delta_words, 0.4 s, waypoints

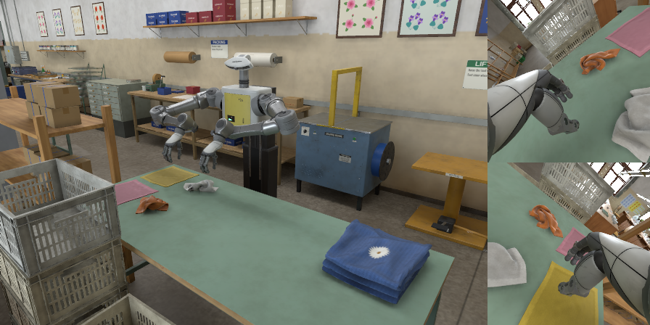R -413 645 1914, 0 100 0, -65 0 -76, 50, tips 13 18 134, 25 84 135, 6 84 135, -11 84 131. L -188 627 1692, 0 100 0, 65 0 76, 50, tips 13 -18 134, 25 -84 135, 6 -84 135, -11 -84 131. Base. Camera 1600, 0 33 94, 100 1 0

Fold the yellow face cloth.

R near 1 tipaway 0 open 1t500500500i500499500m500500500r500500500 L near 1 tipaway 0 open 1t500500500i500500500m500500500r500500500 B486390498
